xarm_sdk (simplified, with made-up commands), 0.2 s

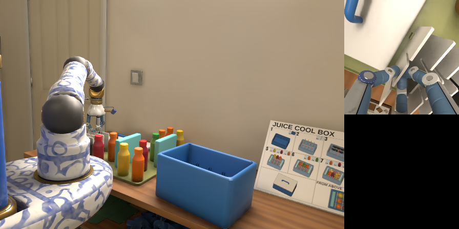R 548 403 99, 0 1 -100, -100 -1 0, 4, tips 0 -12 147, 6 4 147, -9 5 146. Base. Camera -399 -626 493, 84 51 -20, 53 -85 6
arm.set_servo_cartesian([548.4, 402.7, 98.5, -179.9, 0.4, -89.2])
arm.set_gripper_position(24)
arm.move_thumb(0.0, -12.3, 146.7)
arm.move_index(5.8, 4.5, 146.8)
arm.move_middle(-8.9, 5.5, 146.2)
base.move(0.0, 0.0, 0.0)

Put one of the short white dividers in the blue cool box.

arm.set_servo_cartesian([548.5, 402.9, 120.2, -179.9, 0.4, -89.2])
arm.set_gripper_position(112)
arm.move_thumb(0.0, 13.7, 130.7)
arm.move_index(-21.2, -12.5, 121.8)
arm.move_middle(20.1, -11.5, 122.2)
base.move(0.2, 0.1, 0.0)
